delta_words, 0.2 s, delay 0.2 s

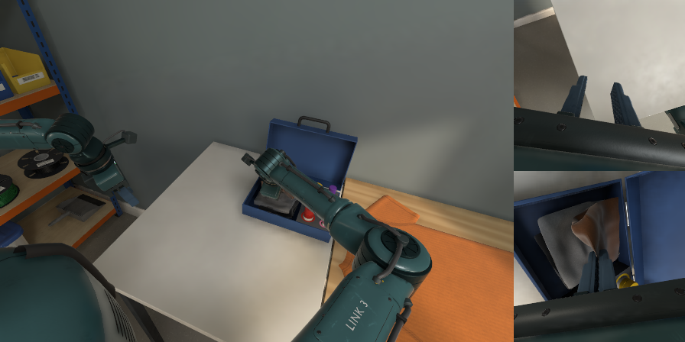R 92 522 556, 21 82 53, 30 -57 76, 2. L -298 467 443, 20 97 17, 62 1 -78, 35. Base. Camera 605, 3 64 77, 100 -5 0

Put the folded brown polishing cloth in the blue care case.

R left 11 down 25 near 17 tipnear 4 tipleft 2 close 1 L right 0 B500500500
